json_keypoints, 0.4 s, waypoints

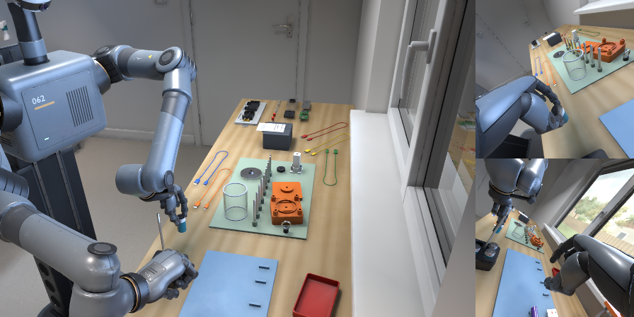R 694 -183 177, 4 49 -87, 8 86 50, 18, tips 17 23 123, 26 70 125, 6 44 75, -13 40 67. L 474 51 98, 19 8 -98, 36 -93 0, 10, tips 17 -28 124, 25 -65 125, 6 -45 64, -14 -43 57. Base. Camera 1133 -595 797, -50 71 -49, 83 56 -3
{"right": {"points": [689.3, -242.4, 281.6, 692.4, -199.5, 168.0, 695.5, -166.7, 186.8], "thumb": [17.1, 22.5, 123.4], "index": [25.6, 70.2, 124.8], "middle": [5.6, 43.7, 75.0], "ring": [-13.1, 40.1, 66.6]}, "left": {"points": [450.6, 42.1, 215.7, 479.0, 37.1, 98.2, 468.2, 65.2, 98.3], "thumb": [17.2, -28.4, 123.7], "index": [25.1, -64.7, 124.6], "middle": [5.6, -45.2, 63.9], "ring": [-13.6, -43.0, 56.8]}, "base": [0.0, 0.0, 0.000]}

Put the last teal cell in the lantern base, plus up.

{"right": {"points": [689.1, -242.2, 281.8, 692.2, -199.2, 168.2, 695.4, -166.5, 187.0], "thumb": [17.1, 22.7, 123.4], "index": [25.6, 70.4, 124.8], "middle": [5.6, 43.7, 75.6], "ring": [-13.1, 40.1, 67.1]}, "left": {"points": [462.5, -21.1, 215.1, 485.2, -35.4, 97.7, 488.0, -15.6, 97.5], "thumb": [19.8, -39.6, 121.1], "index": [24.1, -54.4, 121.2], "middle": [5.6, -45.1, 64.3], "ring": [-13.4, -42.6, 57.1]}, "base": [0.1, 0.0, 0.000]}
